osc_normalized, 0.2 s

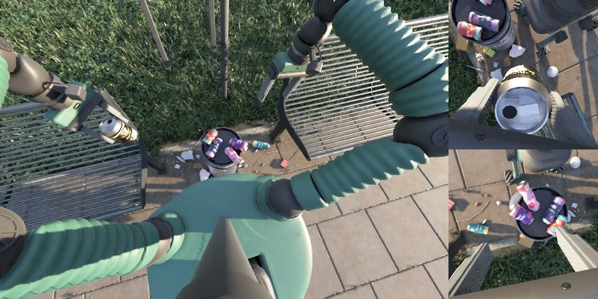R 391 -287 1088, 0 16 -99, 0 99 16, 88. L 407 254 1087, -5 -16 -99, -76 65 -7, 67. Base. Camera 86 -16 1512, 35 -10 -93, -28 -96 0

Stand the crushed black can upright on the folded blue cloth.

[-0.033, -0.097, 0.105, -0.163, 0.003, -0.004, -0.60, -0.029, 0.103, 0.102, 0.170, -0.063, -0.069, -0.15, 0.000, 0.000, 0.000]
